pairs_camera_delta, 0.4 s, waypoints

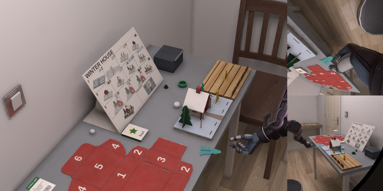R 344 184 1636, -98 -1 22, 11 83 54, 6, tips 13 25 105, 13 52 105, 5 36 63, -8 34 56, -18 33 50. Base. Camera 1242, -5 -78 -63

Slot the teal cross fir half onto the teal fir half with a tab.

position x=-20 y=+38 z=+36 rotation rx=+0.4 ry=-0.2 rz=-0.2 thumb thumb_x=+0 thumb_y=+0 thumb_z=+0 index index_x=+0 index_y=+0 index_z=+0 middle middle_x=-1 middle_y=+0 middle_z=+0 ring ring_x=+0 ring_y=+0 ring_z=-1 little little_x=+0 little_y=+0 little_z=+0 | base forward=+0 left=+0 turn_left=+0.0
